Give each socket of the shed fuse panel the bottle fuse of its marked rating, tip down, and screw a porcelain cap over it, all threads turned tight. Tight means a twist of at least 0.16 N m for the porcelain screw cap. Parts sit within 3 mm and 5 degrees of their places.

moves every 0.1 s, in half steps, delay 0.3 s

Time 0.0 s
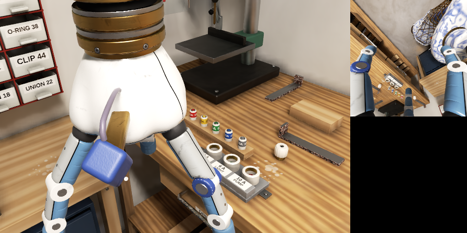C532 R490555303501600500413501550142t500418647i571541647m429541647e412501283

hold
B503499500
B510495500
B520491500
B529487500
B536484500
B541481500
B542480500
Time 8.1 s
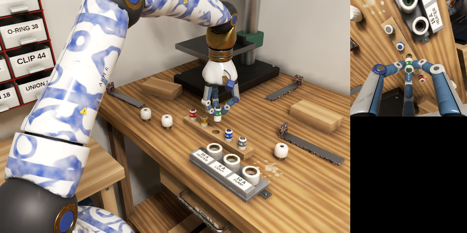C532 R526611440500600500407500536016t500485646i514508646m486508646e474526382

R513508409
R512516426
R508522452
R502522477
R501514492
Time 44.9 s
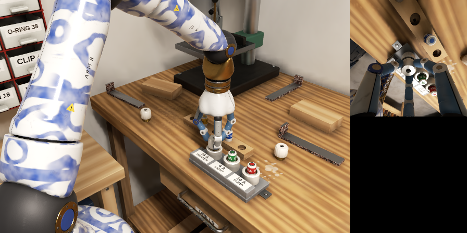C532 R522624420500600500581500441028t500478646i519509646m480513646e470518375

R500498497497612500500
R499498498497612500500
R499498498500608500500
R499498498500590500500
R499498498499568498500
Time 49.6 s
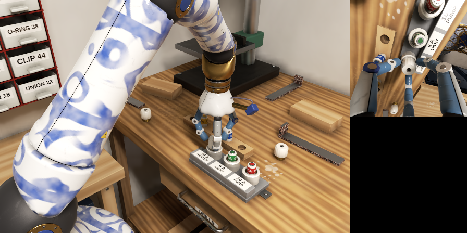C532 R522624420500600500417500444040t500472646i524514646m475514646e493519357

hold
hold
hold
Rt500504500i496498500m504498500
R499500498500502500500
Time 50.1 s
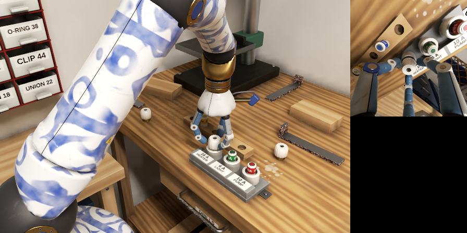C532 R522623420500600500447500415040t500472646i524514646m475514646e497520354

R500500500500504500500t500504500i496498500m504498500
Rt500504500i496498500m504498500
R500500500498506501500i496498500m504498500
R500500500498512501500t500499500i499500500m500499500
R500500500500532500500t500505498i493496497m507495497
R502500499499556498500t500511496i485492493m514491493
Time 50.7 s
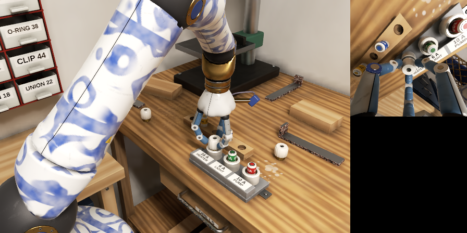C532 R522623420500600500446500416031t500477646i520512647m479512647e497520354

R500500500499584498500t500515493i481490489m519488489
R500500500500604500500t500514494i482491490
R500500500500612500500
R500500500499616498500m517489490
R500500500497616500500
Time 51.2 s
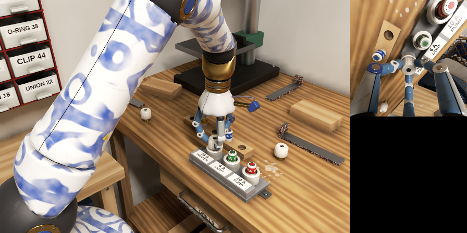C532 R522624420500600500416500446028t500478646i519510646m481512646e494519356

R500500500498616501500
R500500500500616500500
R500500500499616498500
R500500500497616500500
R500500500500614500500
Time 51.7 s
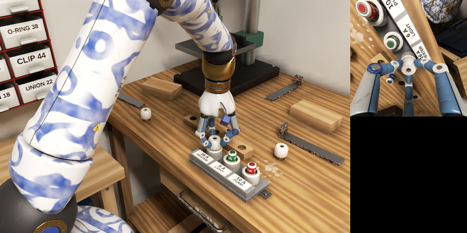C532 R522624420500600500413500550027t500479646i519510646m481512646e487517361

R500500500500616500500
R502500499500616500500
R500500500499616498500
R500500500499616498500i481492490m516488491
R502500499500616500500
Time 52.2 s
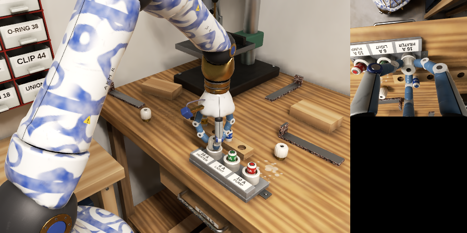C532 R521624420500600500504500600027t500478646i519510646m481512646e481516366

R502500499500616500500
R502500499500614500500
R502500499500614500500
R502500499500614500500
R500500500499616498500
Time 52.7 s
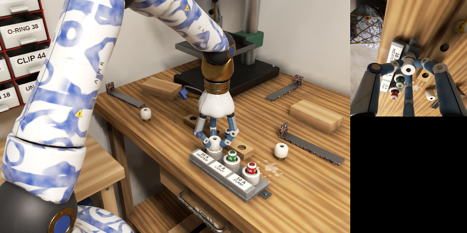C532 R521624420500600500591500541027t500478646i519510646m481511646e475517370

R499500498499616498500
R499500498500616500500
R499500498500616500500
R500500500500616500500
R500500500499616498500e470516527
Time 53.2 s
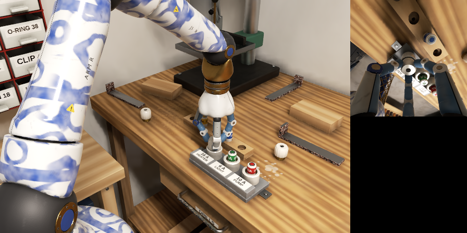C532 R521624420500600500579500438027t500478646i518510646m481511646e469518375

R499500498497612500500
R500500500500600500500
R500500500500586500500
R500498500500568500500i480495491m514485491
R500498500500550500500i479499491m512482491
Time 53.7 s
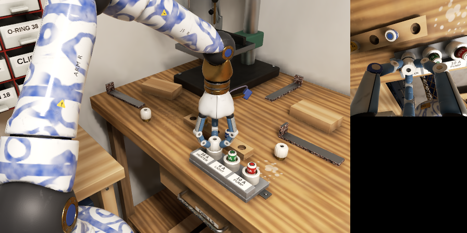C532 R521625420500600500482500402028t500478646i520509646m482512646e462522382

R500498500500528500500i477501491m511479491
hold
Rt500513494i476503491m510478491
R500498500499502498500
Ri476504491m510477490
